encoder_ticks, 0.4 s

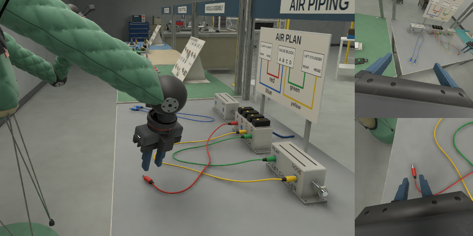R joints 24 114 -58 105 -51 62 -115, 413 -773 66, -4 34 -94, 99 11 -1, 28. L joints 46 35 -27 143 -119 86 34, 577 61 320, 53 -66 -53, -72 -69 13, 110. Torso joints 655. Camera 102 -1423 434, 48 81 -32, 86 -51 0
2325,3351,1386,3239,1464,2755,737,28,2573,2447,1744,3679,694,3029,2434,110,655

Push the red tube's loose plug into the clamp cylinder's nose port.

2317,3334,1374,3244,1451,2729,744,28,2573,2447,1744,3679,694,3029,2434,110,655
